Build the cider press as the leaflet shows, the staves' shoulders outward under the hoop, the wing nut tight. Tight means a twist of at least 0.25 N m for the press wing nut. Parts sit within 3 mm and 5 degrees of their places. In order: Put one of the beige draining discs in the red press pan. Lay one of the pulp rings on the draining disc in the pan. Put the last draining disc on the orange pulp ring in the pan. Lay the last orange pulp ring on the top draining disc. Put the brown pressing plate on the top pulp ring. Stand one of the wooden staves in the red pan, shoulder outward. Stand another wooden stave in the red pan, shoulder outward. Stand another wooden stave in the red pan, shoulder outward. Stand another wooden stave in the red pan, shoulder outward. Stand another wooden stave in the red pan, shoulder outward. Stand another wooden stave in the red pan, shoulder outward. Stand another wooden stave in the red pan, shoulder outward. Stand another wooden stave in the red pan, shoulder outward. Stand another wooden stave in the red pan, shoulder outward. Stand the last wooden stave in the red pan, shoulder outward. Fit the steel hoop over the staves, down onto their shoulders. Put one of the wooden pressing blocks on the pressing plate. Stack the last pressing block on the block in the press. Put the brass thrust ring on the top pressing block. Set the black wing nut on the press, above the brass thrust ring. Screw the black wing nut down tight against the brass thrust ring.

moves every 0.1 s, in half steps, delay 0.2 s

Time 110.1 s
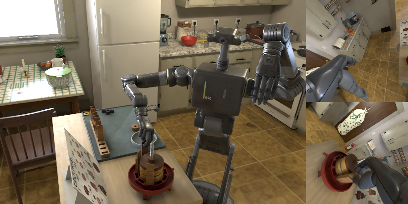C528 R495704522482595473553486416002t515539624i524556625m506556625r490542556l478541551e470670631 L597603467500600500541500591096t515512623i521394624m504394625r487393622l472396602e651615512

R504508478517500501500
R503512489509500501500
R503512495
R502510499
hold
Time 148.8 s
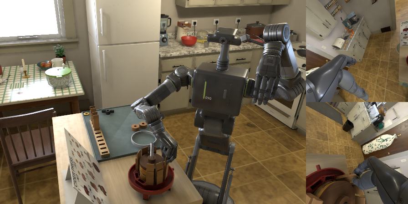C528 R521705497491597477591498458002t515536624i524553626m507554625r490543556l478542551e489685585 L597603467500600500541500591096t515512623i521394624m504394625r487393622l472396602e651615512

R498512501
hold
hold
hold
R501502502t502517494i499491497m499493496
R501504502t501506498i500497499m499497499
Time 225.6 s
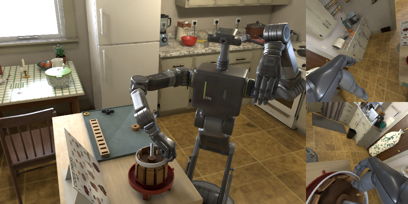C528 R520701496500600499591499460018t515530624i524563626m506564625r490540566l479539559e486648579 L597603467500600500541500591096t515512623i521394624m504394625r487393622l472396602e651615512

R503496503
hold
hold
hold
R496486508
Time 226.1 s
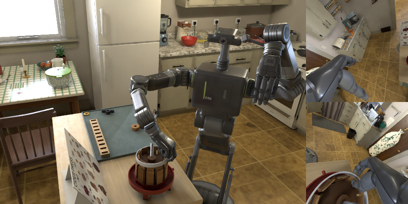C528 R520700496500600499591499460018t515530624i524563626m506564625r490540566l479539559e486648579 L597603467500600500541500591096t515512623i521394624m504394625r487393622l472396602e651615512

R491476513500498500500
R490484514501498502500
R490502514
R494516506
R496518501
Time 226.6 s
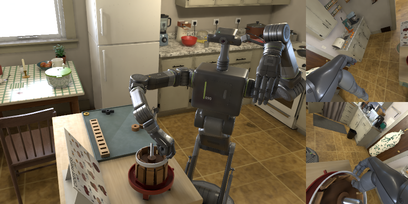C528 R519698498500600500592500461018t515530624i524563626m506564625r490540566l479539559e485647581 L597603467500600500541500591096t515512623i521394624m504394625r487393622l472396602e651615512

R499518498
R501516497e503502495
R501516497
R499512498
R500508500
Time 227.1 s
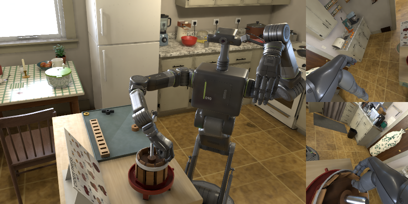C528 R518703497500600500592500461018t515530624i524563626m506564625r490540566l479539559e485648580 L597603467500600500541500591096t515512623i521394624m504394625r487393622l472396602e651615512

hold
R503494501
R503488501
R504472501
R504462501
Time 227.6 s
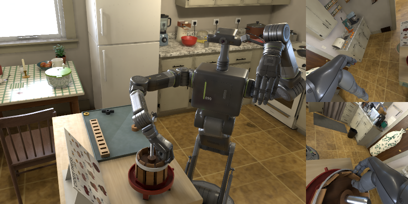C528 R518703497500600500592500461018t515530624i524563626m506564625r490540566l479539559e485649580 L597603467500600500541500591096t515512623i521394624m504394625r487393622l472396602e651615512

R504458501
R503466501
R501478502
hold
R501498504
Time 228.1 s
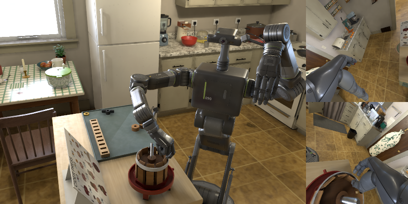C528 R518696497500600500592500460018t515530624i524563626m506564625r490540566l479539559e486646580 L597603467500600500541500591096t515512623i521394624m504394625r487393622l472396602e651615512

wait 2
Rt505501500i500505501m500501501
Rt528513497i502526501m501514505r500499505l500500501
Rt546532485i503552492m501539505r498509534l500500514
Rt546548469i502566477m499566492r493551554l492521540
Rt522556457i500551475m498571476r492596531l482562538
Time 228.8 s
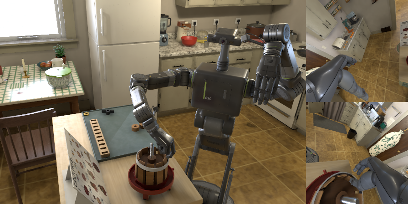C528 R518696497500600500592500460031t551549618i527600624m507589631r490541587l479538567e486646580 L597603467500600500541500591096t515512623i521394624m504394625r487393622l472396602e651615512

Rt497546462i499526483m498547476r494595498l481577515
Rt488528476i500509492r498559477l486563488
Rt491510493i499499501m499504496l495529484
Rt497494505i494478516m499479514r501496503l499508493
Rt494479513i490445526m499432517r503451521l502481512
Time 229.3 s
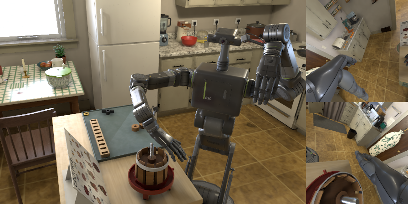C528 R518696497500600500592500460026t559602575i526637603m505648607r482644599l459620588e486646580 L597603467500600500541500591096t515512623i521394624m504394625r487393622l472396602e651615512

Rt484465512i493421520m501403485r506408502l512438511
Rt472456502i497430506m502420457r507409463l517422481
Rt472463494i500458497m503461455r505446451l514442462
Rt480474493i500485497r502485466l509478461
Rt491489497i500497499m500498493
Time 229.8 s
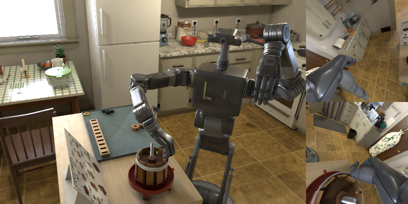C528 R518696497500600500592500460000t530553584i517550625m506544581r490540575l476539571e486646580 L597603467500600500541500591096t515512623i521394624m504394625r487393622l472396602e651615512

Rt494497498i500498499m500500495r500500494
R496488499t497498499r500500495l501500498
R484470496499502498500i500498500
R461464489496504495500i500498500
R433476481495506489500i500499500e507502489
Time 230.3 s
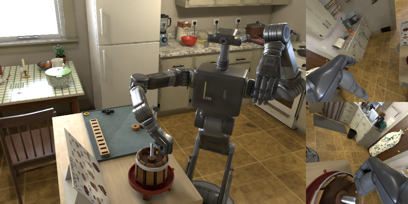C528 R516693496500600500592499460000t521545581i517548625m506543575r490540566l478538560e486645580 L597603467500600500541500591096t515512623i521394624m504394625r487393622l472396602e651615512

R409496482493506485500
R398510496493508485500
R402520522493508485500
R409526545493510485500
R427526556494508487500
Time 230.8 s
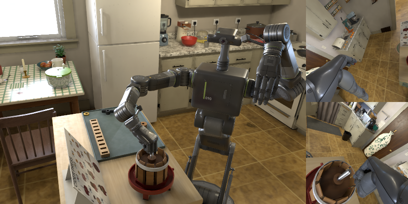C528 R497693495511599494589488455000t521544581i517548624m506543575r490540566l478538560e485649580 L597603466500600500541500591096t515512623i521394624m504394625r487393622l472396602e651615512

R444522551495506489500e469520549
R468518533496504493500
R486522515
R497522505
R501524502
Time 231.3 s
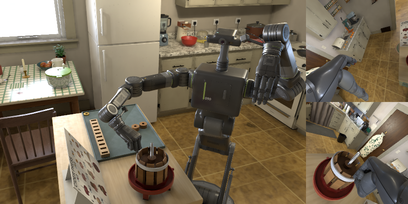C528 R485699504518598489585479452000t521544581i517548624m506543575r490540566l478538560e478655590 L597603467500600500541500591096t515512623i521394624m504394625r487393622l472396602e650615512

R499520503
R497518505
R497514505
hold
R501502502i500501500
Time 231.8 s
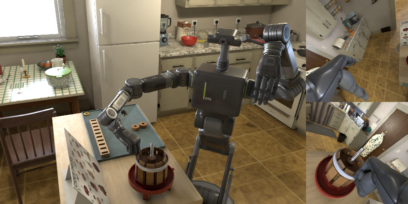C528 R484704504518598489585479452000t521544581i517548624m506543575r490540566l478538560e479657590 L597603467500600500541500591096t515512623i521394624m504394625r487393622l472396602e650615512

R501498504
R499486503
R497470503i500502501
R499458503i500502501
R501460504
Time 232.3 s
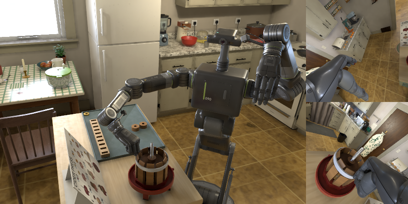C528 R483702505518598490585479452000t521544581i518546624m506543575r490540566l478538560e479656590 L597603467500600500541500591096t515512623i521394624m504394625r487393622l472396602e650615512

R503470503
R503484501
hold
hold
hold
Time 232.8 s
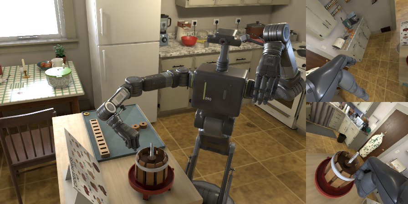C528 R483696505518598490585479452000t521544581i518548625m506543575r490540566l478538560e479654590 L597603467500600500541500591096t515512623i521394624m504394625r487393622l472396602e650615512

R521500521e485494526
R542500541e471492561
R562502565e461494583
R570504572498500501500e465500584
R565504568e474500571
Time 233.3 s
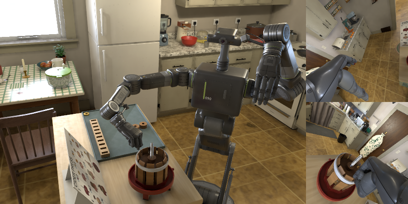C528 R490697511518598490585479452000t521544581i518548625m506543575r490540566l478538560e474653600 L597603467500600500541500591096t515512623i521394624m504394625r487393622l472396602e651615512

R551502551
R530510529
R514518510
R503524501
R501524502
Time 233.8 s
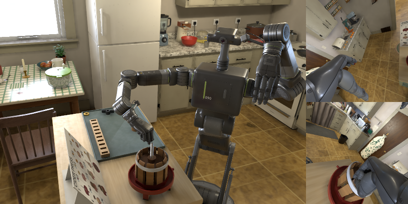C528 R500699521518598489585479452000t521544581i518548625m506543575r490540566l478538560e470653611 L597603467500600500541500591096t515512623i521394624m504394625r487393622l472396602e651615512

R499520504
R499514504
R499510504
R501504502
R501498502i499500500
